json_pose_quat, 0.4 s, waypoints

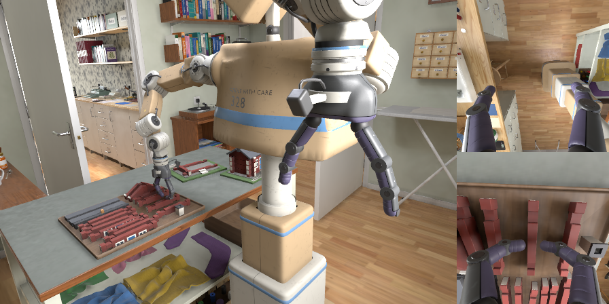R 151 -440 34, 0 0 -100, 1 100 0, 21, tips 0 -19 130, 0 19 131. L 408 391 398, 0 0 -100, 0 -100 0, 126, tips 0 75 146, 0 -74 147. Base. Camera 769 570 575, -67 -68 -30, -70 71 -5
{"right": {"position": [0.151, -0.440, 0.034], "rotation": [0.001, 0.006, 1.000, 0.001], "gripper": 0.021, "thumb": [0.000, -0.019, 0.130], "index": [0.000, 0.019, 0.131]}, "left": {"position": [0.408, 0.391, 0.398], "rotation": [0.001, -1.000, 0.000, 0.001], "gripper": 0.126, "thumb": [0.000, 0.075, 0.146], "index": [0.000, -0.074, 0.147]}, "base": [0.000, 0.000, 0.000]}

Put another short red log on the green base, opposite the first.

{"right": {"position": [0.150, -0.442, 0.019], "rotation": [0.001, 0.006, 1.000, -0.001], "gripper": 0.022, "thumb": [0.000, -0.020, 0.130]}}
